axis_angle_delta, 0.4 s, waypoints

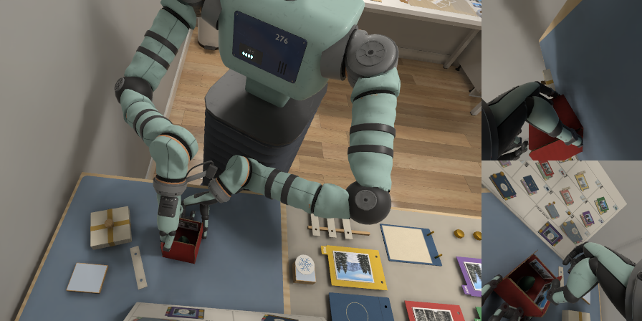R 534 35 897, 1 0 -100, 92 39 1, 20, tips 14 18 91, 14 63 91, 5 37 58. L 481 37 814, 75 24 -62, -31 95 -1, 54, tips 10 3 105, 13 -89 104, 6 -38 53. Base. Camera 719 220 1528, -56 -20 -80, -49 86 13

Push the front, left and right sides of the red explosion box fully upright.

right position: 1.8 -8.6 1.4; rotation: -0.12 0.19 -0.97 2.1; gripper: 2.2; thumb: 0.0 -0.2 0.0; index: 0.0 0.1 0.0; middle: 0.0 0.0 0.3
left position: 0.1 0.0 -0.3; rotation: 0.81 0.48 0.35 0.4; gripper: 3.9; thumb: 0.1 -1.9 0.2; index: 0.1 1.8 0.4; middle: 0.0 0.0 0.0
base: 0.0 0.0 0.0
